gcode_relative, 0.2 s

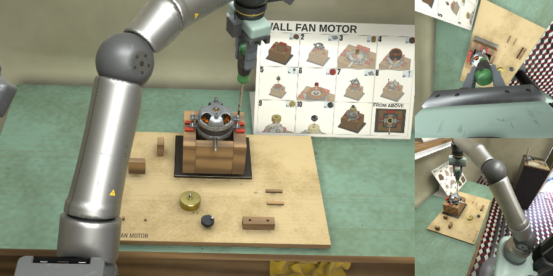R 565 -293 328, 5 0 -100, -90 -43 -5, 32. Base. Camera -701 -164 1191, 76 -3 -65, -1 -100 4

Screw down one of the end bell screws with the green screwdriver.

G91 G1 X0.9 Y0.1 Z0.3 A-1.2 B0.0 C24.3 S22.4
